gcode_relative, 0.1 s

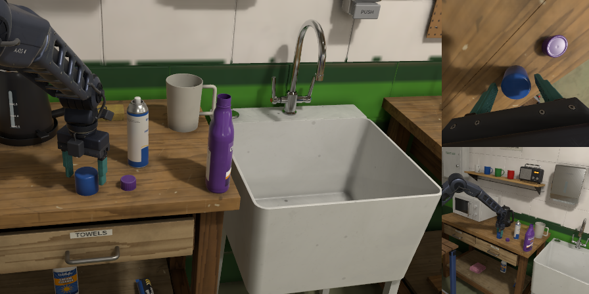R 552 580 42, 0 0 -100, 87 -50 0, 78. Camera 588 -515 743, 23 84 -49, 97 -22 7

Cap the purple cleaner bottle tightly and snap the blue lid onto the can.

G4 P0
